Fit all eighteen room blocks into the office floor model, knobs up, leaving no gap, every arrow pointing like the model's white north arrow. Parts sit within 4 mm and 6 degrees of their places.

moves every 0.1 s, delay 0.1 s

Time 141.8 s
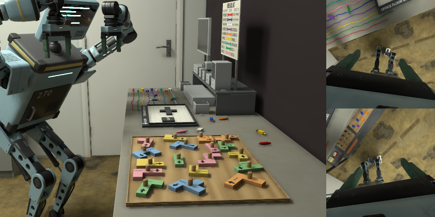C513 R392535621500600499452500412110e322501596 L436537705500600500453500412110e448515774

hold
R500497500e498495503 L500497500e502502497
R499491501e494485509 L499491500e506503493
R499483501e492475512 L499484500e505497492
R499477501e493470513 L499477501e501486496
R499472500500500499500e494469513 L499473501500500499500e496478499
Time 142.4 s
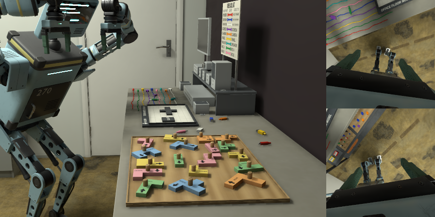C513 R392530621500600499452500412110e320495599 L436532706500600499453500412110e450515772

R500474500e496472511 L500474500e495477500
R500478500e498476508 L500479500500500500500e496479500
R501481500e498478506 L501481500e497481501
R501483500e499478505 L501482500e497481501
R500481500e499477506 L500481499e497480501
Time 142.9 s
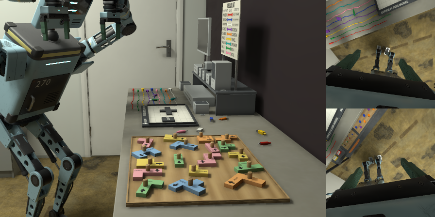C513 R392517622501600500452500412110e318480604 L436519706501600499453500412110e448503772

R500480499e499477506 L500480499e497479500
R500482499e499478505 L500482500e498481501
R501488500e500480503 L501488500e499484502
R502496500500500501500e501488502 L502496499e500492502
L501500499500500501500
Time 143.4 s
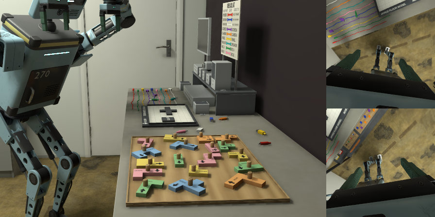C513 R392508621501600499452500412110e317468607 L436510706501600499453500412110e447493772

L500501500
hold
R499499500
hold
B503498499
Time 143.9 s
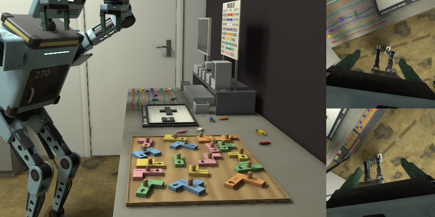C513 R392509621500600499452499412110e317468607 L436511705500600499453499412110e447493772

B508495497
B515491495
B521487493
B527483491
B532480489
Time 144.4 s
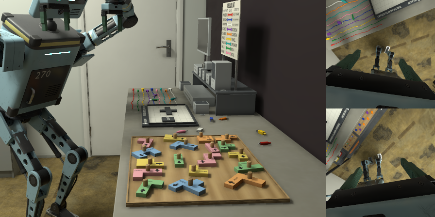C513 R395509613500600499451499413110e319468601 L440511697500600499451499413110e451493765

B537477487
B542474485
B546471484
B550468483
B553466482
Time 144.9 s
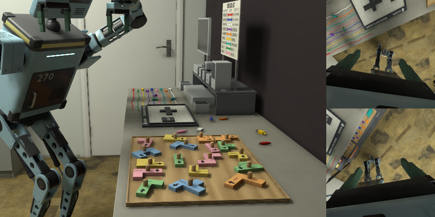C513 R402509587500600499446499416110e325468580 L451511668500600499447499415110e465493737

B556465481
B558464480
B559462479
B561461478
B561461479
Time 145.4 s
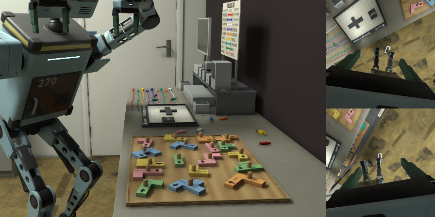C513 R409509549500600499440499420110e332468549 L464511626500600499441499420110e483493695

B561461479
B560462479
B559463479
B557463480
B554465481
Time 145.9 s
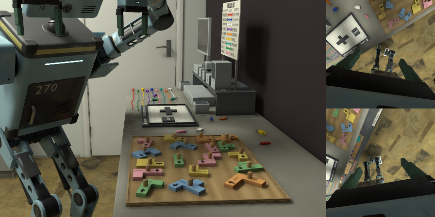C513 R413509509500600499434499425110e337468515 L475511581500600499434499425110e499493648

B552467482
B548470484
B544473485
B539476486
B534478488
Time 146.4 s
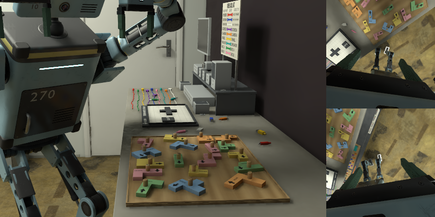C513 R415509476500600500429500430110e338468487 L480511545500600499430499429110e509493609

B529482490
B524486492
B518489494
B511493496
B505497498
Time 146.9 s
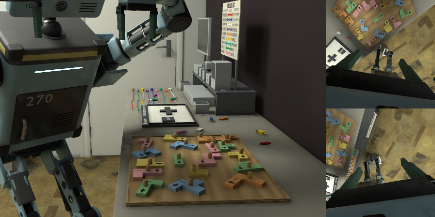C513 R415509460500600500427500432110e339468471 L483511526500600500427499431110e513493587

hold
hold
hold
hold
L508504503500502500500
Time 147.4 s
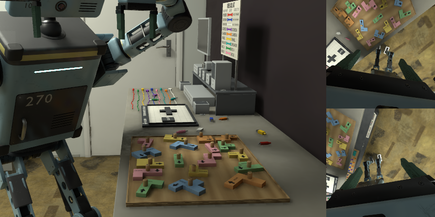C513 R414509460500600500427499432110e339468470 L482511526500600499427499431110e514493586

L518508510500505500500e508508514
L529512517500510500500e511510525
L536515521500514500500e513514531
L542518525500516500500e513517537
L547521529500517500500e511518541
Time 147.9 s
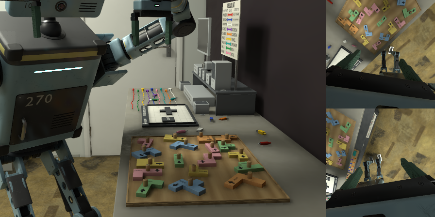C513 R414509460500600500427500432110e339468470 L496517533500600499417499445110e518498595

L549522531500518500500e509520542
L548522530500518500500e506520539
L549522530501518499500e503518536
L549521530501518499500e501517532
L549521530500518499500e500519530
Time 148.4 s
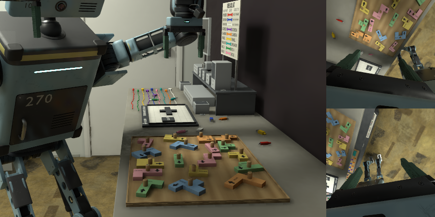C513 R414509460500600500427500432110e338468470 L522529550500600500403500475110e522508617

L547521529500517500500e500519524
L543519527500517500500e499516520
L537516523500516499500
L528513517500512499500
L520509511500508499500
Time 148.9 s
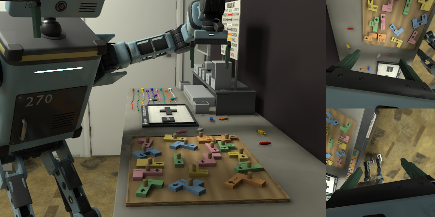C513 R414509460500600500427499432110e339468470 L544539565500600500400500505110e521517630

L510504506
L503501502
hold
hold
L495504493500497500500
L489509486500492500500
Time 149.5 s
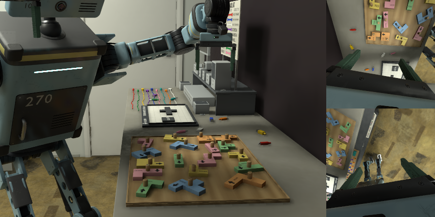C513 R414509460500600500427499432110e339468470 L548541568500600500400500510110e521519631

L483515477500486500500
L478520470500480500500
L473524464500476500500e505498480
L470526461500474500500e505497477
L469527459500473500500e505497472
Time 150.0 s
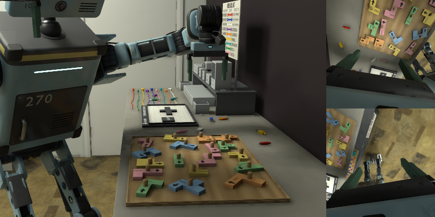C513 R414509460500600499427499432110e339468470 L539550554501600500402501480110e523519625

L470527460500473501500
L473524464499474501500
L476521469499477500500
L482516477500483500500
L488511484500489500500
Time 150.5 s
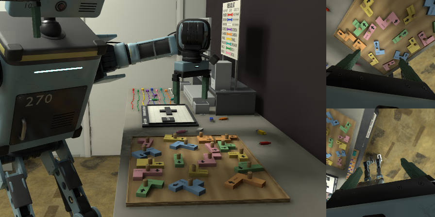C513 R414509460500600500427499432110e339468470 L524563534500600500422500438110e526519609

L494505492499495500500
hold
hold
L501500500500500500500
L500501498500500500460
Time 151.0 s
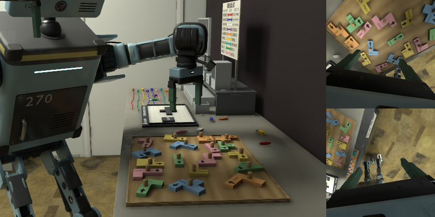C513 R414509460500600499427499432110e339468470 L521566529500600500429500430110e526520605

L500505492500502500460
L501509484500506500460
L502515475500511500460e499502476
L503520466500516500460e498505469
L503524458500519500473e496509461
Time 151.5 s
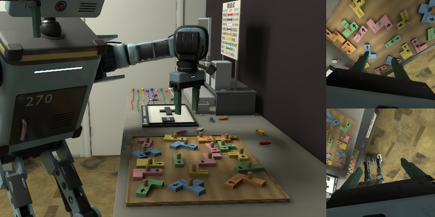C513 R414509460500600499427499432110e339468470 L521570523500600500423500437057e526521599

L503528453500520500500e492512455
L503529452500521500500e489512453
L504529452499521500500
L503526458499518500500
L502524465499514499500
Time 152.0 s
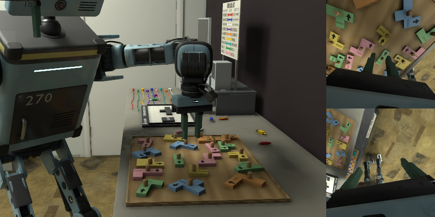C513 R414509460500600499427499432110e338467470 L524584498499600501405500469030e522527575

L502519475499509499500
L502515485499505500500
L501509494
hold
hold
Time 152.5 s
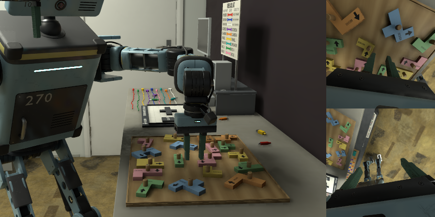C513 R414509460500600500427499432110e338467470 L525593487500600500401500484030e516533563

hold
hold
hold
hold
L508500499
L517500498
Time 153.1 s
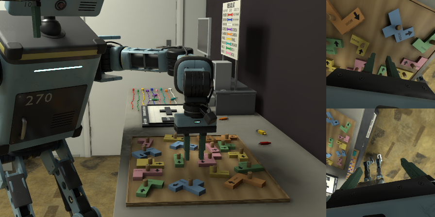C513 R414509460500600500427499432110e338467470 L525593487500600500401500484030e517533563

L525500498501501500500
L529500498
L526501498
L519501498
L510500499499501499500
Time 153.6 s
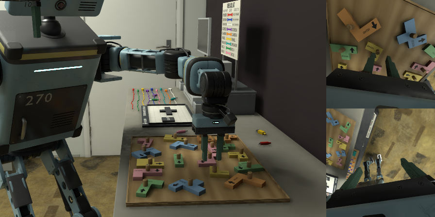C513 R414509460500600500427499432110e338467470 L538594486499600501401499485030e514534559

hold
hold
hold
hold
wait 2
L500506500
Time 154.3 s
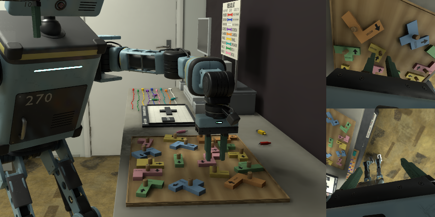C513 R414509460500600500427499432110e338467470 L540593486500600500401500486030e514534558

L500513500
L500518500
L500518500
L500514499
L500508499
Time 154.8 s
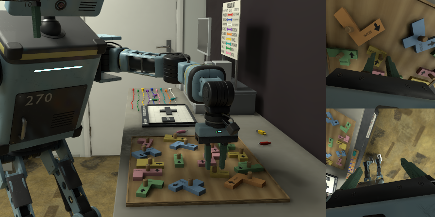C513 R414509460500600500427499432110e338467470 L540601486500600500401500486030e513538558

hold
hold
L500500500500500500470
hold
hold
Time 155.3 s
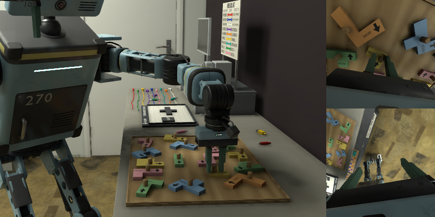C513 R414509460500600500427499432110e338467470 L540602486500600500401500486018e513539557

hold
hold
hold
L500490500e502491501
L500479502
L500470511500499500500
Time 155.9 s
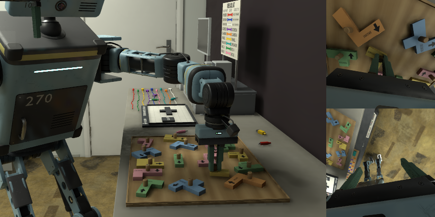C513 R414509460500600500427499432110e338467470 L540600486500600500401500486011e513538558

L499465522500497500500
L499467537500492501500
L499471549501487501500
L498481557501482501500e520485560
L497490560501479500500
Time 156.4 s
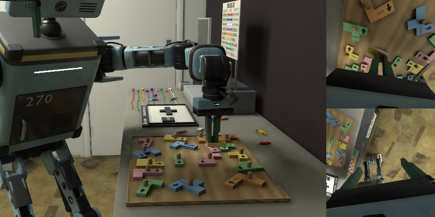C513 R414509460500600500427500432110e339468470 L539583504500600500404500472011e522529576

L498496561501478501500
L498500562501477501500
L498501562500477501500
L498501561500478501500
L498500561501477500500
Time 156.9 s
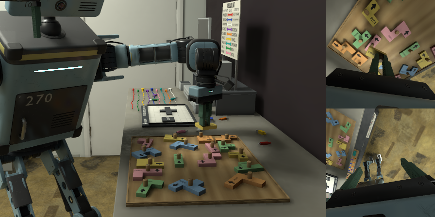C513 R414509460500600500427500432110e338467470 L537582536500600500424500435011e527527609

L498500561501477500500
L498500562501477501500
L498500562500478501500
L498500561500478500500
L498500560501478500500
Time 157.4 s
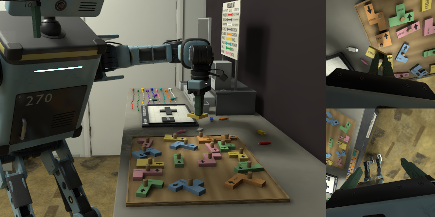C513 R414509460500600500427500432110e338467470 L535582570500600499457499410011e519531641

L498500559501478500500
Re500501500 L498500560501478500500e462515545
L498500561500477501500
L497500560500478501500
L498502560501478500500
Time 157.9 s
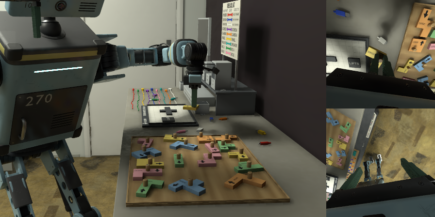C513 R414509460500600500427500432110e338467470 L533582602499600499498499400011e499538667

L498505558501478500500
L498512551500481500500e460502523
L499519541500485500500
L499521528501491500500
L500518514501496500500
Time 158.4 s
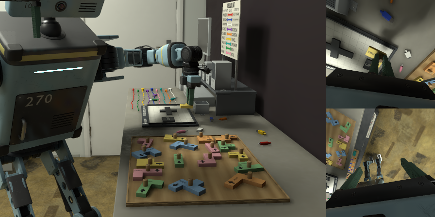C513 R414509460500600500427500432110e339468470 L531588629499600499532500405011e477541681

L500511505
hold
hold
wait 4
L501501502
L501503505
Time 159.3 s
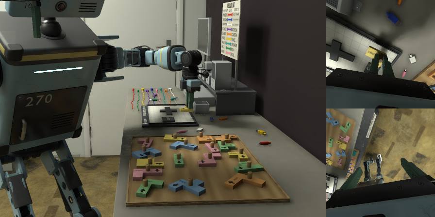C513 R414509460500600500427499432110e339468470 L531592631499600500534500406011e474541682

L501506504
L500509501
L500512500e499503500
L500513500e499504500
L500511500
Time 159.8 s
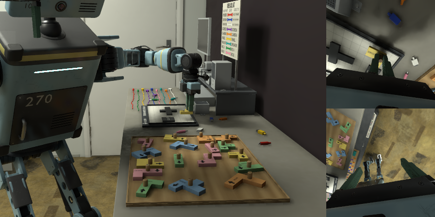C513 R414509460500600500427499432110e339468470 L531596633499600500534500406011e473542682

L500508500
L500507500
L500506500
L501505500
L501504500
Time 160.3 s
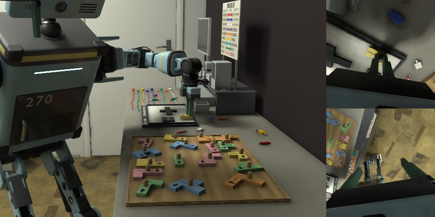C513 R414509460500600500427499432110e339468470 L531600633499600500534500406011e473542682

hold
hold
L500500500
hold
L500500500500500500510
L500500500500500500507
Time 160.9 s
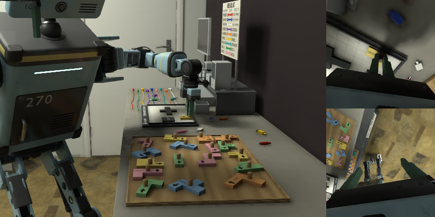C513 R414509460500600500427499432110e339468470 L532602633499600500534500406012e473542682

hold
hold
hold
hold
L500490500
L501478498500500500511
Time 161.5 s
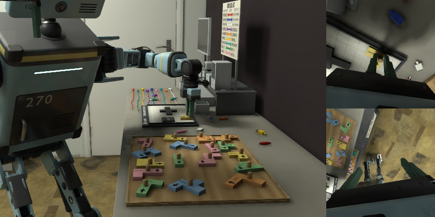C513 R414509460500600500427499432110e339468470 L532601633499600500534500406018e473542682

L504470486500501500500e512499495
L509467471500502500500e526498489
L513468457500504500500e539495481
L515473449500506500500e546492474
L517483442500509500500
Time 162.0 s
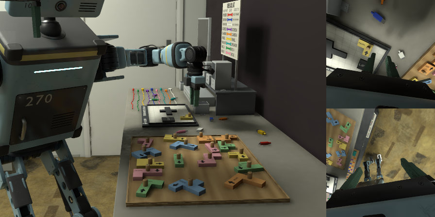C513 R414509460500600499427499432110e339468470 L536585619499600500530500404029e483540677

L518493439500510500500
L518499440500510500500
L518500439500510500500
L518501438499510499500
L518501438499510499500e534491448
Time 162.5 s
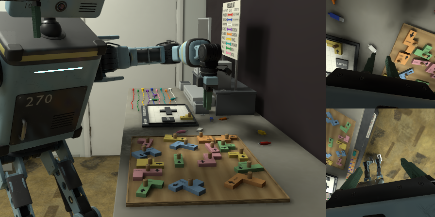C513 R414509460500600499427499432110e339468470 L547582586499600500512501401029e509534656

L518500439500510500500e529489447
L518500439500509500500e524490443
L518500439499509499500
L518501439499510499500
L518504439499510499500
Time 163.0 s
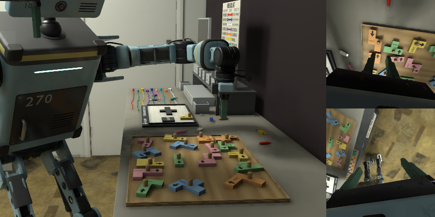C513 R414509460500600499427499432110e339468470 L557582553499600500494500400029e524530626

L517510442500510499500
L516517448500509499500e500502441
L513522457500508500500
L510521471499505499500
L506520484499503499500
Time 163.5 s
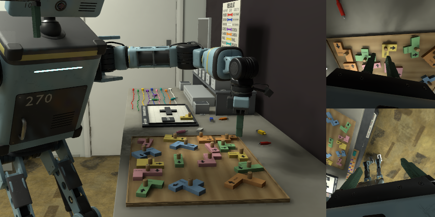C513 R414509460500600499427499432110e338467470 L565589526499600501477500403029e527531594

L504511494
hold
hold
hold
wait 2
L500500501
